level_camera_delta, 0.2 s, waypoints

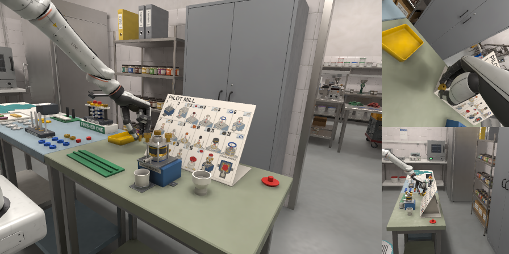R -212 278 921, 26 95 -16, 57 -1 82, 16, tips 21 46 176, 34 85 179, 8 82 177, -14 60 80, -31 59 73. Base. Camera 371, 1 25 97, 100 -5 0

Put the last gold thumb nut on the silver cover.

R512457475499512500485t502511497i499493498m501495498r500501500l501500500
